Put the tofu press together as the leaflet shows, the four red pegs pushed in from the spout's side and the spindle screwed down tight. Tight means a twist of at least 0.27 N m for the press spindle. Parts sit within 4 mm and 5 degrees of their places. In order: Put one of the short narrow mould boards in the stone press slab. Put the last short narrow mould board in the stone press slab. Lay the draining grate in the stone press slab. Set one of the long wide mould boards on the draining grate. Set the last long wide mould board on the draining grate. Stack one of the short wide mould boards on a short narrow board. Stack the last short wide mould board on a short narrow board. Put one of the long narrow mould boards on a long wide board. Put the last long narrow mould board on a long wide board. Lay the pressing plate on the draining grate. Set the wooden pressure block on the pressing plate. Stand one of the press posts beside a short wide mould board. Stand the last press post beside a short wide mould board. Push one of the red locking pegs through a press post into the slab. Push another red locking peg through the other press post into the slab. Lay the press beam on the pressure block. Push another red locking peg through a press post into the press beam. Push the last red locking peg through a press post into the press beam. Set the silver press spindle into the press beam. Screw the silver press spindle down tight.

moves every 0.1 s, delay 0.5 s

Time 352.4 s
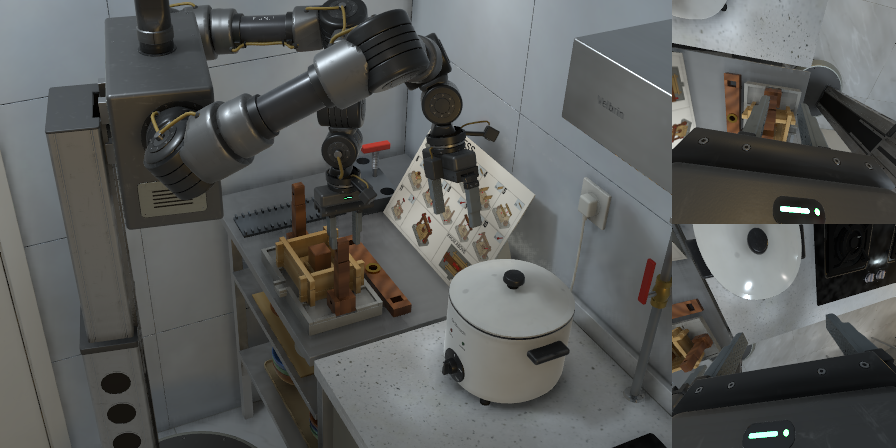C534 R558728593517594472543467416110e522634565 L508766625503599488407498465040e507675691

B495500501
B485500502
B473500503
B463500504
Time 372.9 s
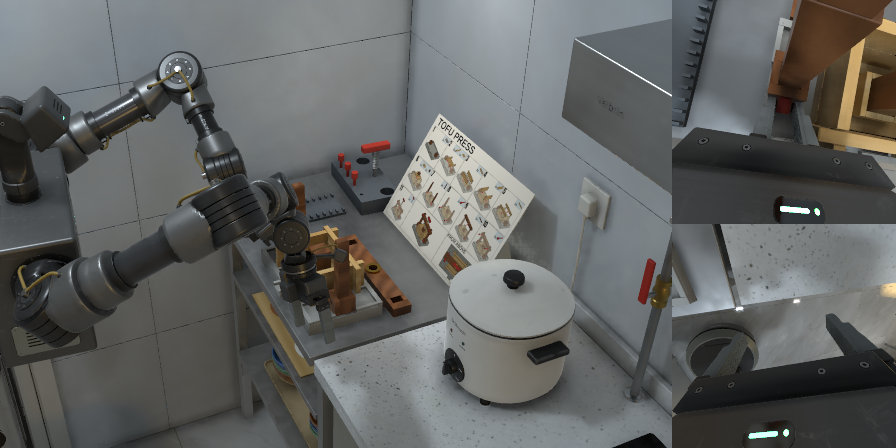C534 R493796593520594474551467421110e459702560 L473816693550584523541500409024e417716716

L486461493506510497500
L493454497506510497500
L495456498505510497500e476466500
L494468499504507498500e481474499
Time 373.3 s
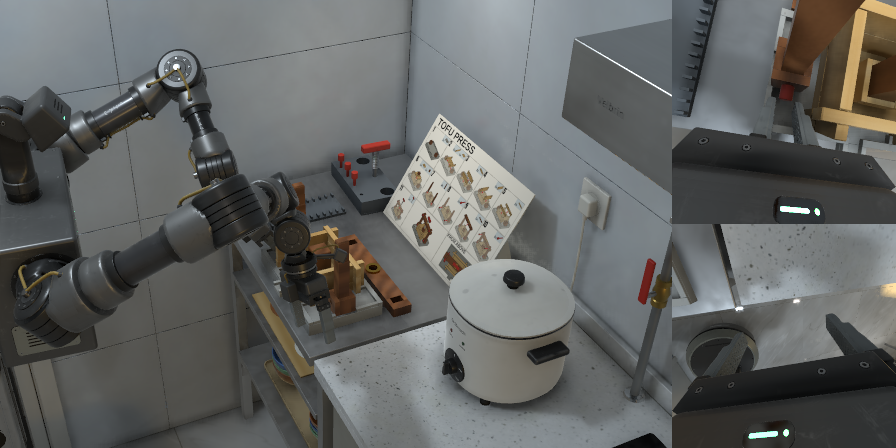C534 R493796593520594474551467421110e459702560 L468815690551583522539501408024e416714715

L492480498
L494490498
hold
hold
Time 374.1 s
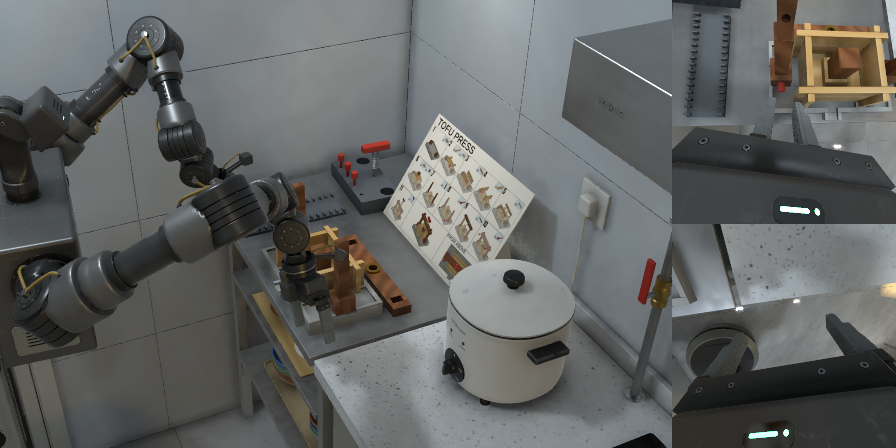C534 R493796592520594474551467421110e459702560 L460791687560577520522508403024e404694714

R500500497 B500500451
L501499497 B500500440
R500500498 B500500433
B500500432
L499500500 B500500432
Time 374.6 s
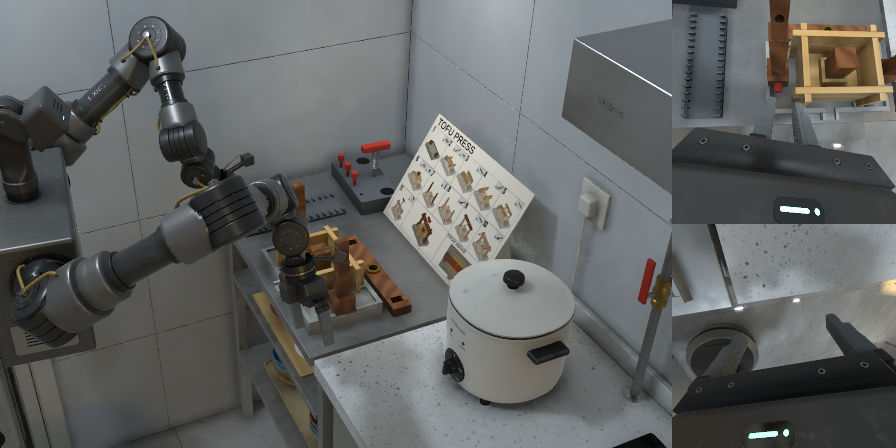C534 R492796589519594473549467420110e458702557 L461792685560578519520508402024e407694712

B500500439
B500500449
L500500501 B500500463
R500499502 B500500478
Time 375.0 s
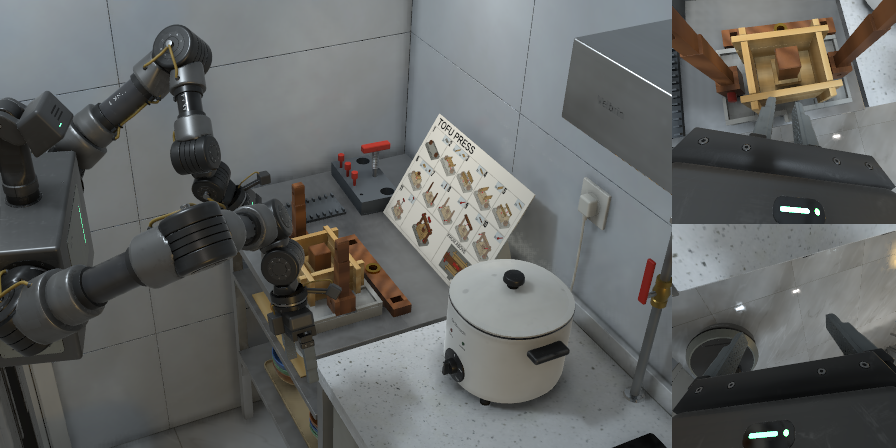C534 R486796563514594470535467412110e447702538 L472792662563578508503508400024e423694699

R500499503 L500500503
R501499503 L500500503
hold
hold
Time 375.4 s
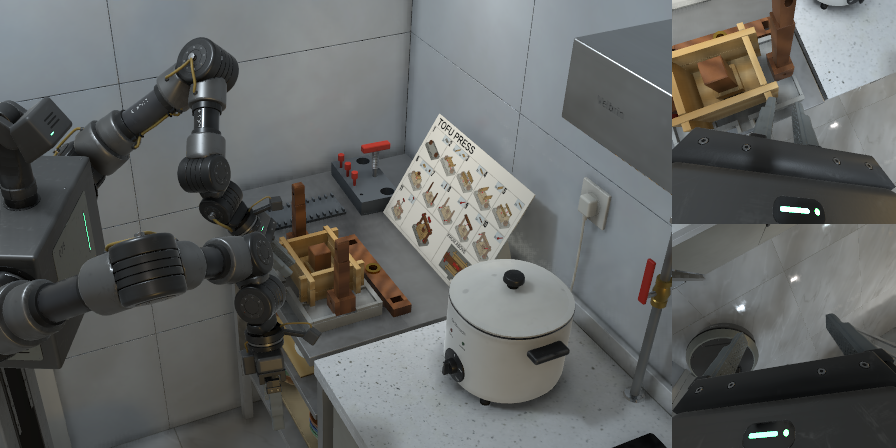C534 R474796537509595469518467407110e431702520 L479792636563578497484508402024e437694682

hold
L500492501499498500508
L502483505498495501500
L506474513496491501500
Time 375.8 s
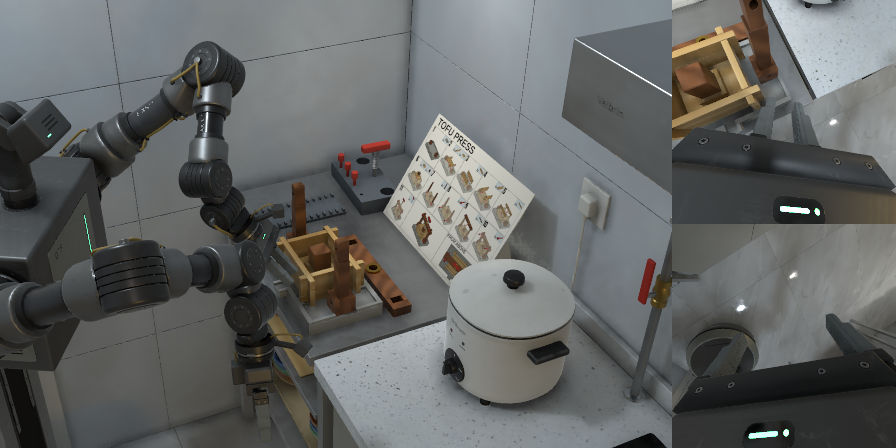C534 R471796532508594468514467407110e427702516 L480792632563578494480508402024e440694679

L510471522493486501500
L515474534490478502500
L519480542487471502500
L520487544485467501500e492498525
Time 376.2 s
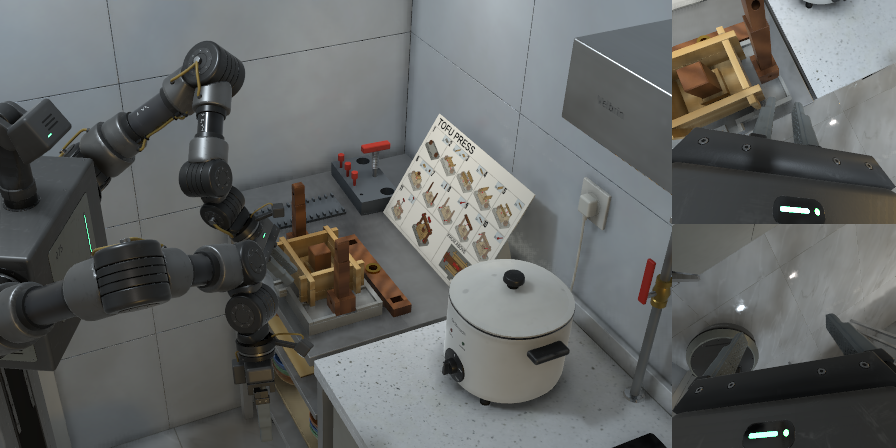C534 R471796532508594468515467407110e427702517 L480791632563578494481508402024e440694679

L519492543485466500500
L518495540486466499500
L517497539487466498500
L517499539487466496500
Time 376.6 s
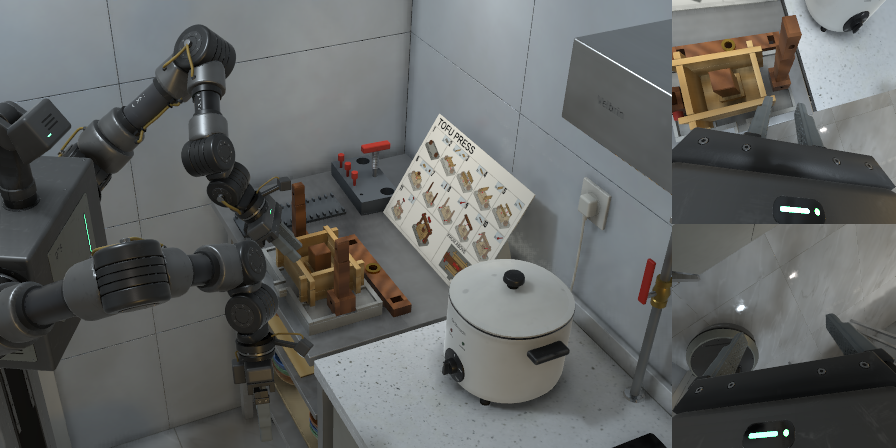C534 R471796532508594468515467407110e427702517 L484780641562579500502498400032e434689689

L517500540487467495500
L516500541487466494500
L515500541488466493500e502506509
L514499541488466492500
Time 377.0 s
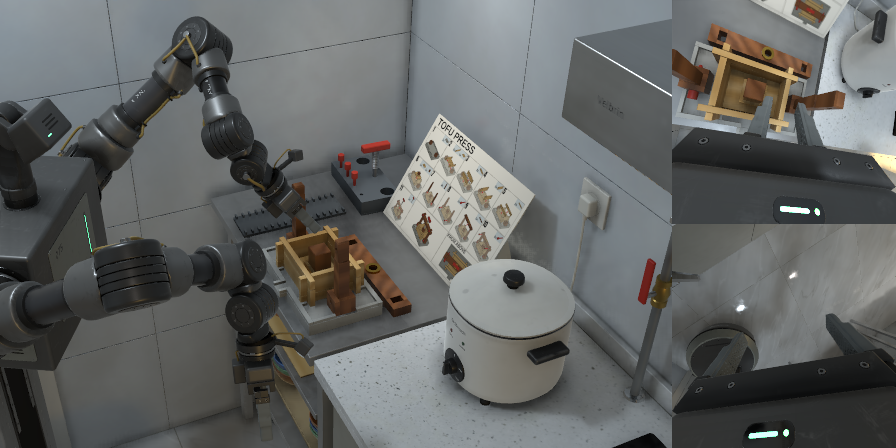C534 R471796532508594468515467407110e427702517 L492776659559580512548478415032e432689699

L513499541489466491500
L512499542489466490500
L512500542490467489500
L511500542490467488500
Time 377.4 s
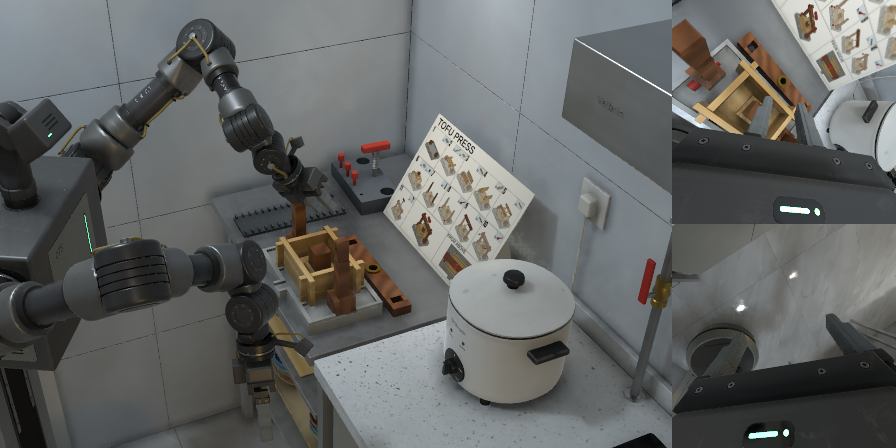C534 R471796532508594468515467407110e427702517 L499776675554580524579461453032e433693705

L509499542491467487500
L508499543491467485500
L507499543492467484500e502509507
L506499543492468484500e502508506
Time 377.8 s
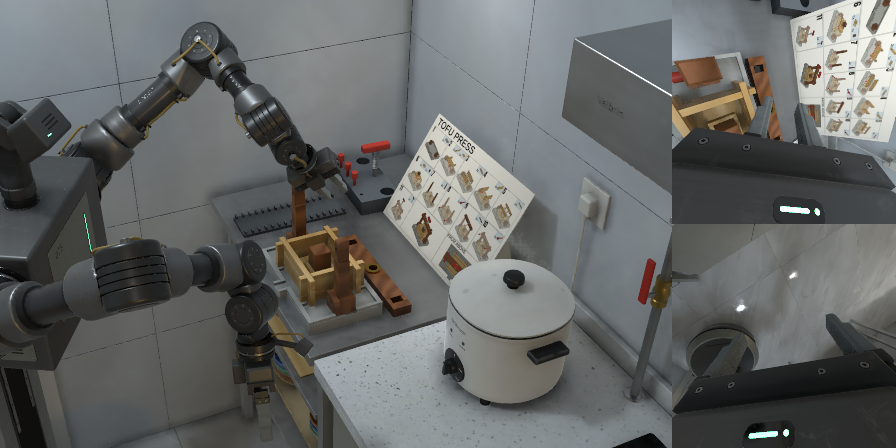C534 R471796532508594468515467407110e428702517 L504775692549579536584447502032e434696709

L505498543493469483500
L504499543494469482500
L503499543494468481500
L502499544495469480500
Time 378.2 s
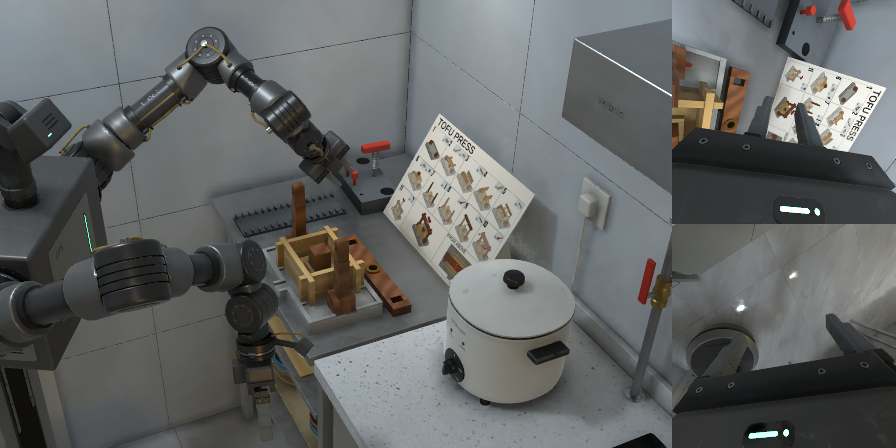C534 R471796532508594468515467407110e428702517 L508775710543577548562436546032e436701713

L501499543495470480500
L501500543496470478500
L501502542497471478500
L500504543498471477500
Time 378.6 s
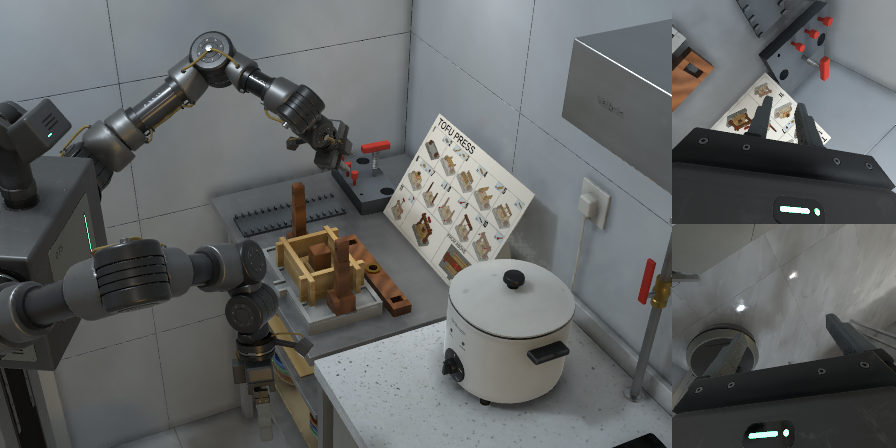C534 R471796532508594468515467407110e427702517 L511775728537573558518433572032e437705716

L500507543498472476500
L501513541499473475500
L500518541500473475500
L500527538500474475500
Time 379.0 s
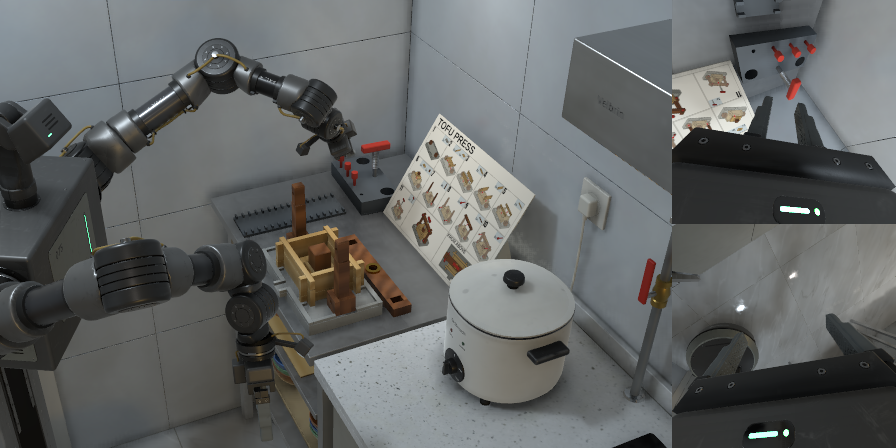C534 R471796532508594468515467407110e427702517 L511775746529568567465442574032e438710719

L501534533501477475500
L500540524501482481500e510540501
L500540515501489488500e507538502
L500532508501494493500e506529500
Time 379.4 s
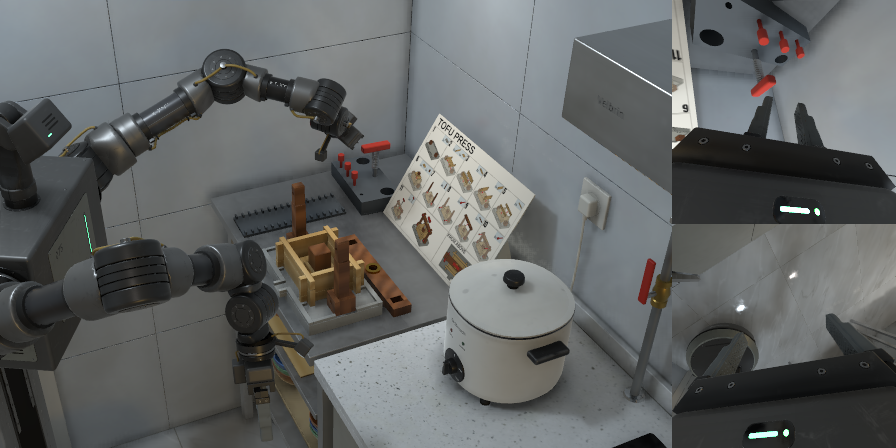C534 R471796532508594468515467407110e427702517 L512778764522561576422464552032e441719722

L500522503e504517499
L500510499500500499500e501508501
Le501502501
L499500500500500500500
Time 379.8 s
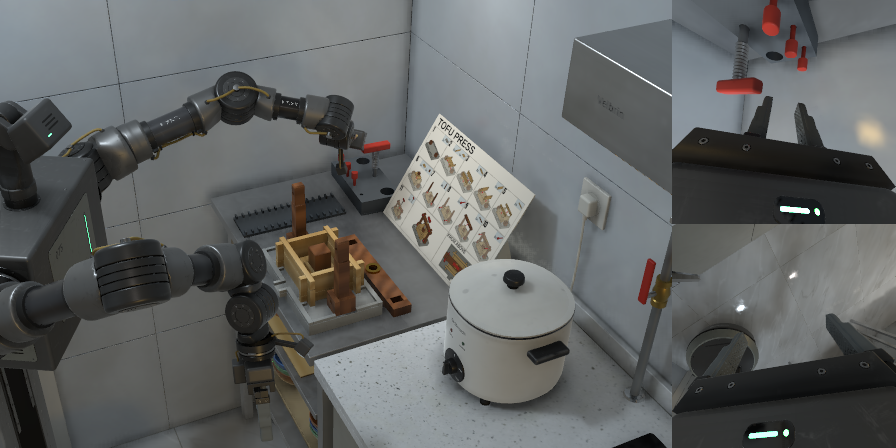C534 R471796532508594468515467407110e427702517 L512791778514555582403493522032e445733722

L500500500
hold
hold
hold
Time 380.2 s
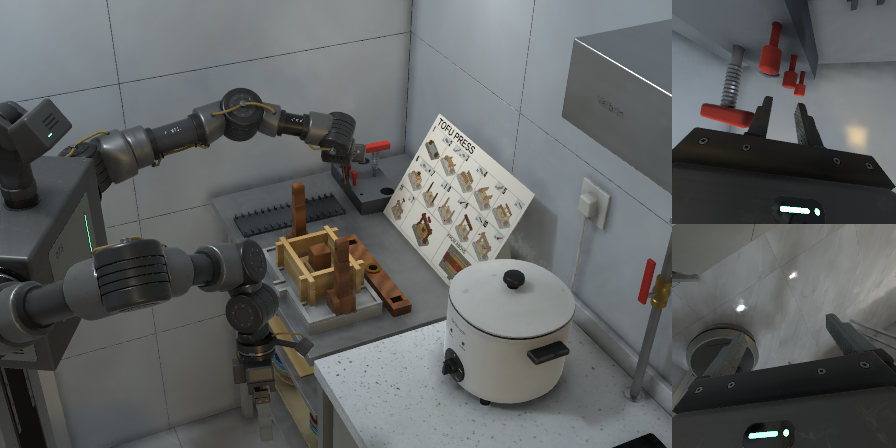C534 R471796532508594468515467407110e427702517 L512801780513553584401499516032e447742722

hold
L499508500
L499516501499500499500
L500520501e498516505
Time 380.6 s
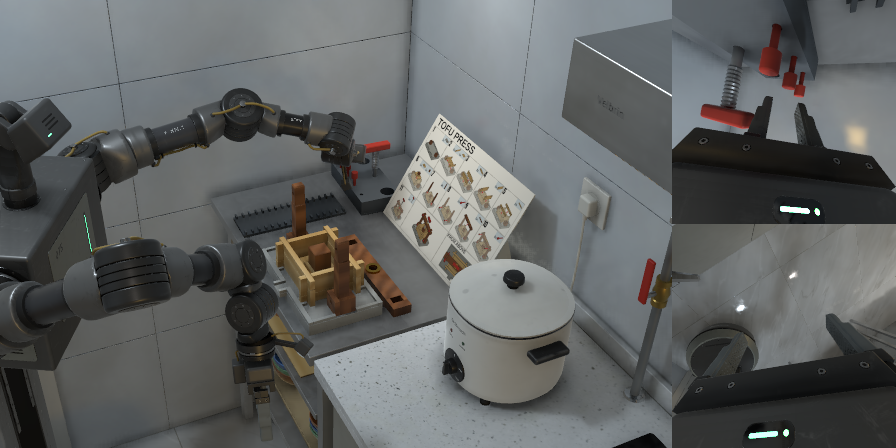C534 R471796532508594468515467407110e427702517 L512801780513553584401499516032e447742722

L500517501e500514503
L499511501e501508500
Le502503500
hold
hold
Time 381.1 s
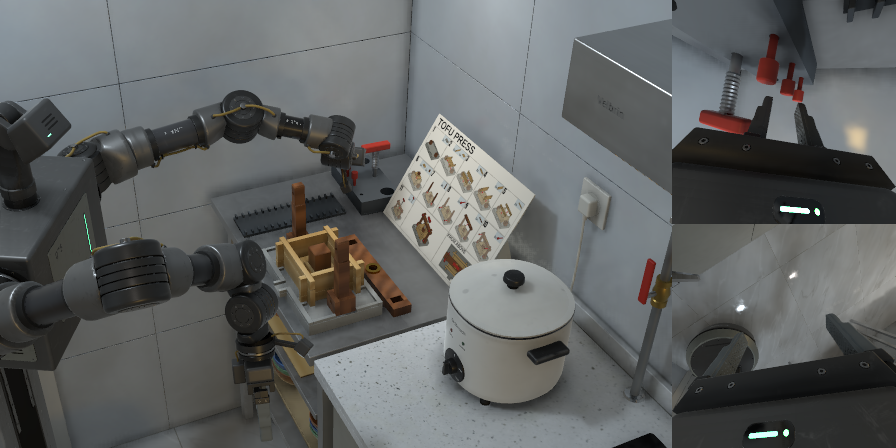C534 R471796532508594468515467407110e427702517 L511805780513554583401499516032e447744722

hold
L500500500500500500476
hold
hold
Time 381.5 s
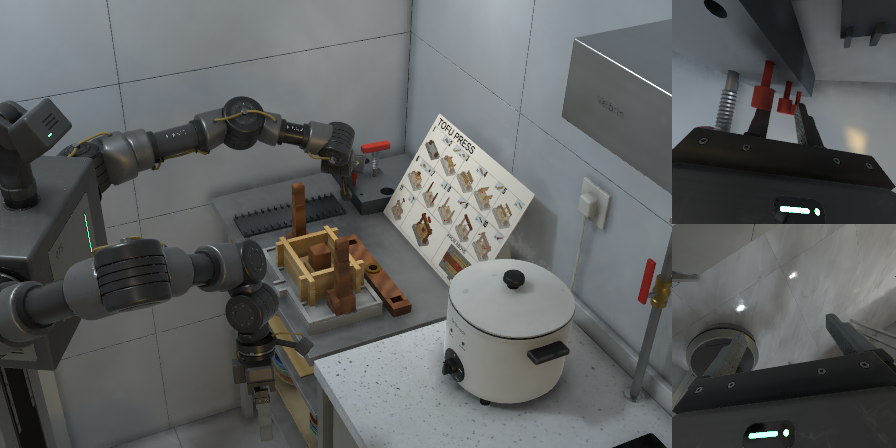C534 R471796532508594468515467407110e427702517 L511809780513554583401500516032e447748723

hold
hold
hold
hold
hold
